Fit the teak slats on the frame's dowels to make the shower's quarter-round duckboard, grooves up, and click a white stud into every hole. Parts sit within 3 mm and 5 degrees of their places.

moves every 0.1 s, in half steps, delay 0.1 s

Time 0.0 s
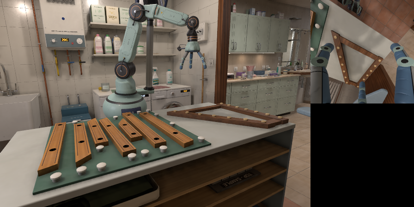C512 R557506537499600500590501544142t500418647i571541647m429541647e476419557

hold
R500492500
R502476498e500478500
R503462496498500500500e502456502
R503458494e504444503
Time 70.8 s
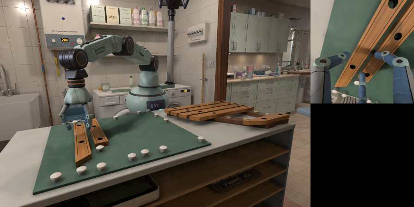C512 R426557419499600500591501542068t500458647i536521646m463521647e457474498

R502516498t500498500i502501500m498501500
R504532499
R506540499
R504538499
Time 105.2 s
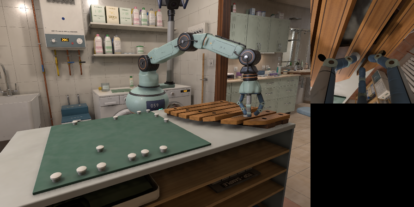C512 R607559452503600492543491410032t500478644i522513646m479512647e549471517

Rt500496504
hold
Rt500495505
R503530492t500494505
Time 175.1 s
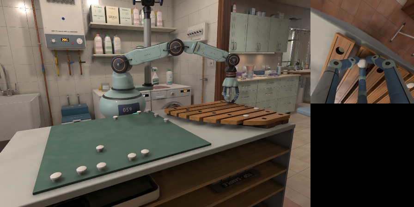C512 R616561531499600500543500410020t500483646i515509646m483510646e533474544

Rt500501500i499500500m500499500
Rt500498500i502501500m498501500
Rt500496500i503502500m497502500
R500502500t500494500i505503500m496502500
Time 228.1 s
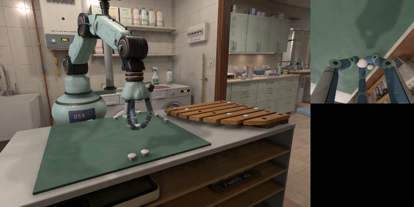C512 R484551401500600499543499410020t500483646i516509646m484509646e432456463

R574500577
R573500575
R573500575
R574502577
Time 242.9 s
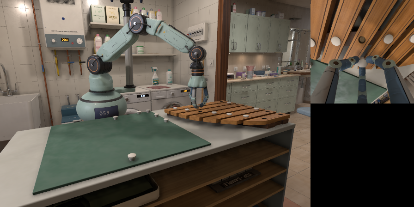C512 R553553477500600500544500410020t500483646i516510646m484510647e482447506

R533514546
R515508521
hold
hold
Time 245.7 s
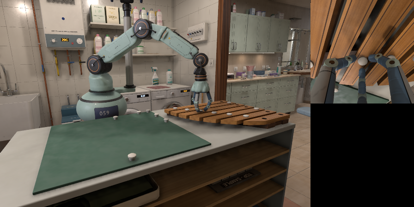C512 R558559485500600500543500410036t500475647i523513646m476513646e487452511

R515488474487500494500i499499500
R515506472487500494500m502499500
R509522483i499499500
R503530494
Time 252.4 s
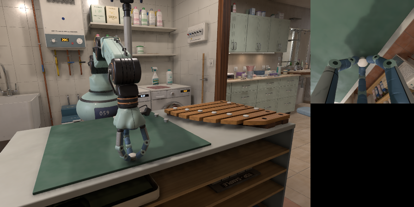C512 R480568379501600497543497410021t500482646i517510646m485508646e446481458

R500484500
R500468500
R500450500
R502444500
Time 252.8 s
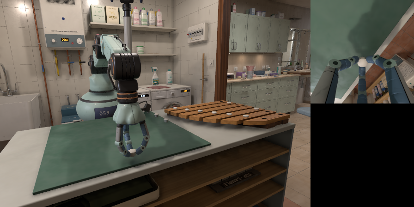C512 R480563379501600497543497410021t500482646i517510646m485508646e446479458

R505452495502500500500
R507472493
R505490495502500502500t500511495i487492493m515492492
Rt500510495i488492494m514493493
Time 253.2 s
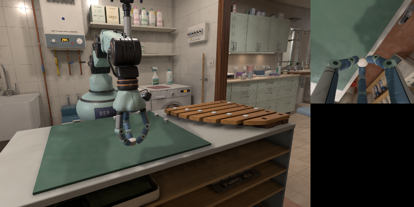C512 R481554378501600498543498410021t500482646i517510646m485508646e446479459

hold
hold
hold
hold
B500503500
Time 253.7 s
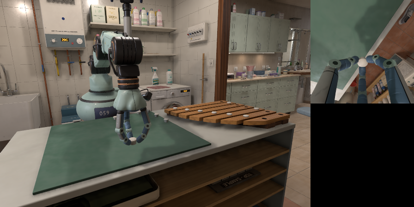C512 R481554378500600498543498410021t500482646i517510646m485509647e447481458

B500506500
B500508500
B500510500
B500513500
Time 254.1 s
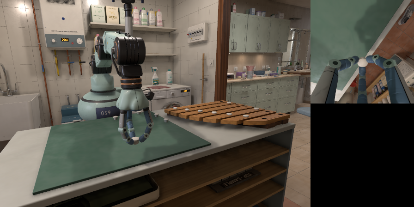C512 R484554379500600498543498410021t500482646i517510646m485509647e450481460

B500515500
B500516501
B499519501
B499521500
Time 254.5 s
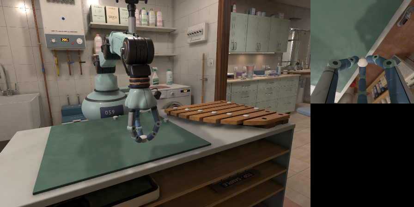C512 R489554382500600498543498410021t500482646i517510646m485509647e454481462

B500523500
B500524500
Ri487493494m513492493 B500526500
B500528501
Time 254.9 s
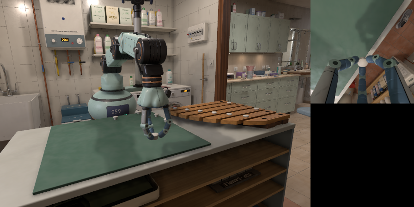C512 R498554386500600498543498410021t500482646i517510646m485509647e463481466

B500530501
B499531500
B499532500
B500534501
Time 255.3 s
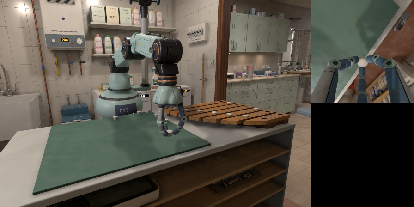C512 R512554393500600498543498410021t500482646i517510646m485508647e478481474

B500535501
B500537500
B499538500
B499539501
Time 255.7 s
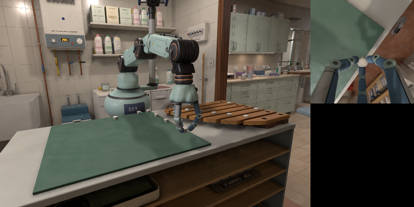C512 R525554399500600498543498410021t500482646i517510646m485508647e488481479

B500538501
B500539501
B500540500
B499541500
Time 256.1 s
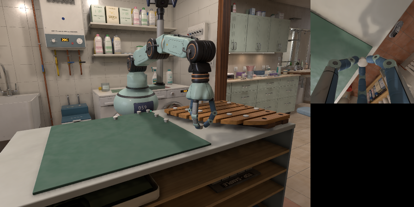C512 R542554408500600498544498410021t500482646i517510646m485508647e508481489

B499541501
B499540501
B500540501
B500540500
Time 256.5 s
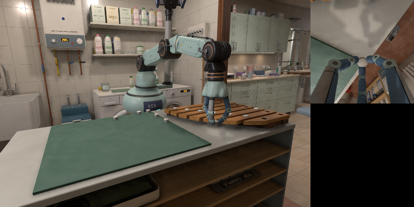C512 R556554415500600498544498410021t500482646i517510646m485508647e520481495

B500540500
B499540501
B499538501
B500537501
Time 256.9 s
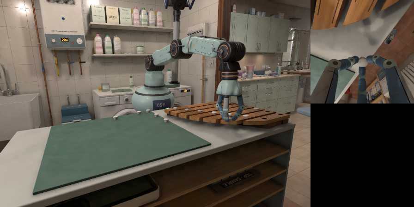C512 R574554424500600498544498410021t500482646i517510646m485508647e539481505

B500537500
B500536500
B499535501
B499534501
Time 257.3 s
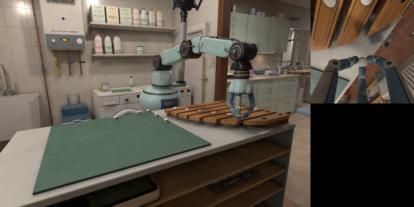C512 R588554432500600498544498410021t500482646i517510646m485508647e553481512

B500532500
B500531500
B500529501
B500528501
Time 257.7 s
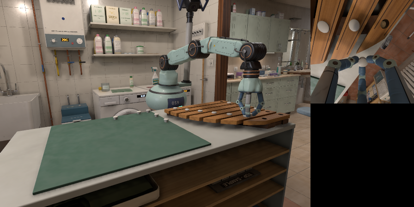C512 R599554437500600498544498410021t500482646i517510646m485508647e563481517

B499527500
B499524500
B500522500
Rt500510496i488492493 B500521501
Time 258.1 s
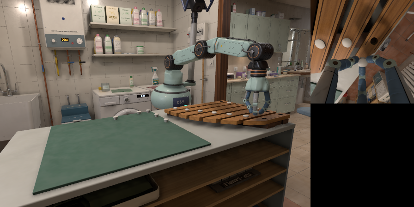C512 R610554443500600498544498410021t500482646i517510646m485508647e575481523

B500519500
B500516500
B500514500
B500512501
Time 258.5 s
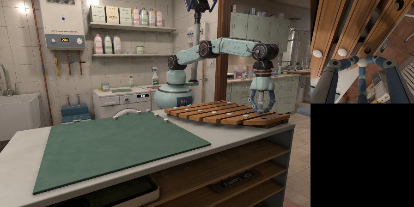C512 R617554446500600498544498410021t500482646i517509646m485508646e582481526

B500510500
B500507500
B500505500
B500503500
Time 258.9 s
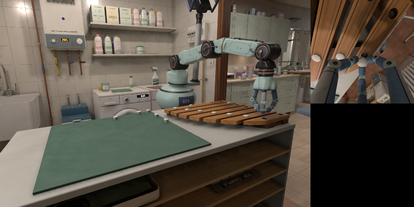C512 R620554448500600498544498410021t500482646i517509646m485508646e584481528

hold
hold
hold
R502512498
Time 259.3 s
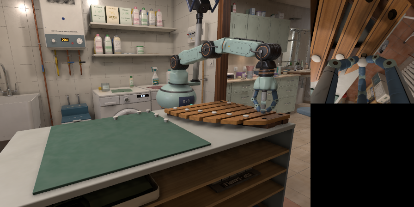C512 R620554448500600498544498410021t500482646i517509646m485508646e585481528

R505522497
R507526495
R505522495
R502518498
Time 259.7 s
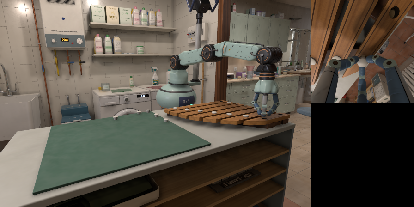C512 R621558447500600498544498410021t500482646i517509646m485508646e586486528

R500512500498500500500
R500508500
hold
hold
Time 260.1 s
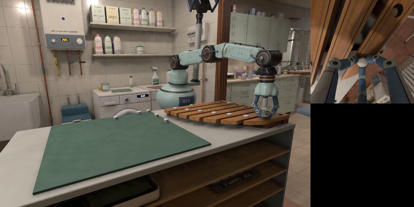C512 R621561447500600497544497410021t500482646i517509646m485508646e586487527

Rt500511495i488493494m513493493
Rt500512494i487492493m515492492
Rt500511495i488493494m513493493
hold
hold
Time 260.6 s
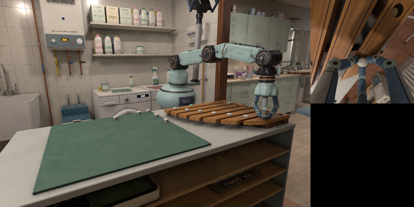C512 R621561447500600497544497410020t500482646i517510646m485508647e586487527

Rt500505498i494496498m507496497
Rt500500499i500499500m501500500
Rt500498500i502501500m498501500
Rt500496500i503502500m496502500
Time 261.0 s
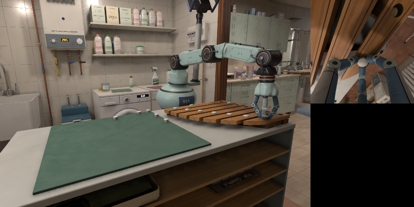C512 R621561447500600497544497410023t500481646i519510646m484509647e586487527

Rt500496500i503502499
hold
Ri499500500m497502500
Ri499499500
hold
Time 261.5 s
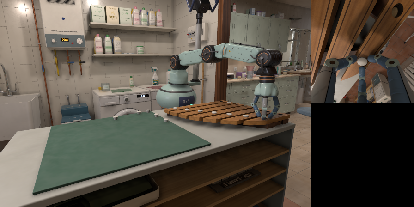C512 R621561447500600497544497410030t500477646i521512646m481511647e586487527

hold
R500490498
R502476498
R506474489494500497500i500501501
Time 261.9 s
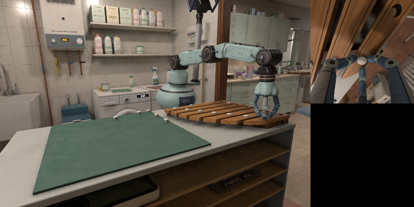C512 R621559447500600497544497410031t500477646i520511646m479512647e586487527

R513486474487500492500t500499501i501501501
R515504472487500492500
R509524483492500497500t500499500
R503534492496500499500
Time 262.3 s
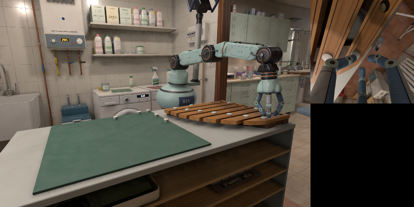C512 R624558442505599490544489411032t500476647i521512647m479512647e586486527

R501536496
R501540494
R503538492t500497503
Rt500496504
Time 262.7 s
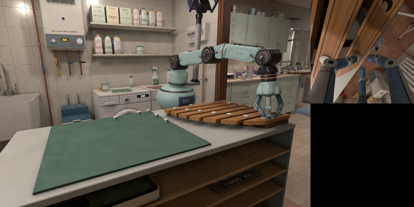C512 R624560443504599490544489411030t500479643i521512647m479512647e586489527

Rt500495505
Rt500494506
R504522488t500489506i503502500m497502500
R504502488t500487506
R487484492t500486505
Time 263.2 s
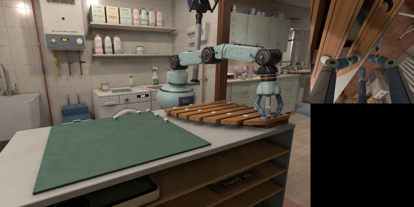C512 R624559443504599490544489411033t500478646i522513647m478513647e586489527

R455472503
R422470515t500494501
R405482525500500500500t500504498
R400496526t500506497
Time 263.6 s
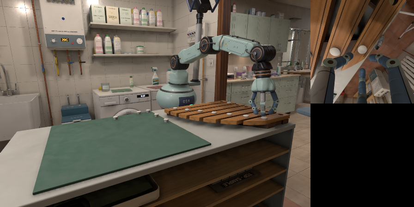C512 R615555443505599489544488411044t500466650i524514647m476514647e581471529

R398502525504500503500
R396502527t500503499
R396502525504500501500
R396500525
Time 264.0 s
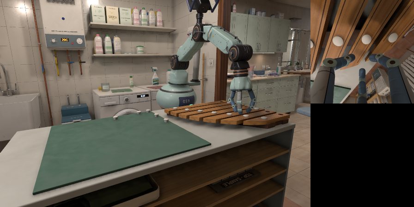C512 R593554449504599490544489411040t500472647i524514647m476514647e570455532

R394500525504500503500
R396500525
R396500525
R396500525502500502500
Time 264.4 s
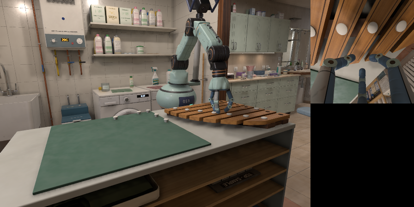C512 R568554455504600492544491411039t500473647i524514647m476514647e556445535

R398500525504500503500
R396500525
R396500525
R396500525502500502500
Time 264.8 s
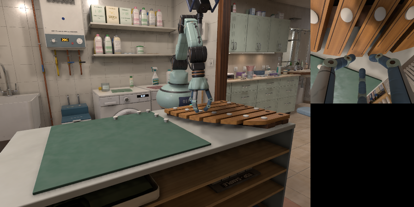C512 R548554460503600493544493411039t500473647i524514647m476514647e548442537

R399500524504500503500
R396500525
R396500525502500502500
R394500525502500502500
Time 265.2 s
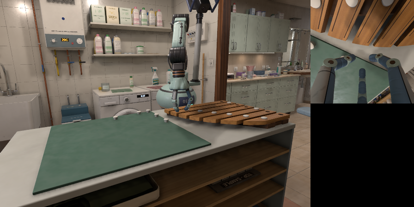C512 R526554466503600495544494411039t500473647i524514647m476514647e538440539

R394500525504500503500
R396500525
R396500525502500502500
R396500525502500502500
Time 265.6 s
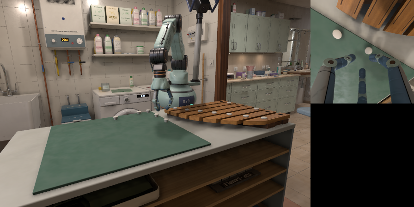C512 R500553472502600496544496411039t500473647i524514647m476514647e524441541

R398500525
R398500525502500502500
R399500524504500503500
R396500525
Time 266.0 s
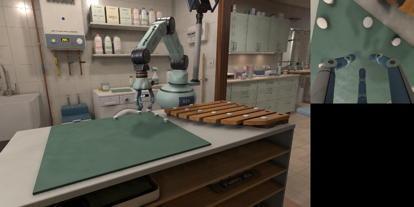C512 R481553477501600497545497411039t500473647i524514647m476514647e516443543

R396500525502500502500
R396506525
R401518524502500502500
R417524521
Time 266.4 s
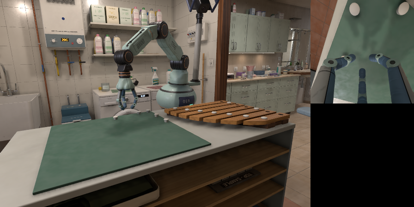C512 R458554482500600499545499411039t500473647i524514647m476514647e504450544

R439524514502500502500
R462518510
hold
hold
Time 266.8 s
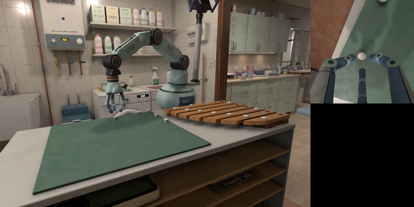C512 R444559486500600500545500411039t500473647i524514647m476514647e496458545

hold
hold
hold
R500514498
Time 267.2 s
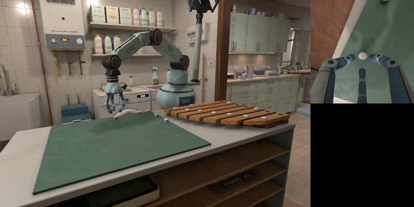C512 R444559486499600500545500411039t500473647i524514647m476514647e496458545

R502528498
R502534498
R502532498
R500526498
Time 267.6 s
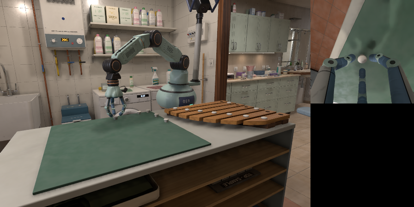C512 R444564485499600500545500411039t500473647i524514647m476514647e495461544

R500520500
R500512500
hold
hold
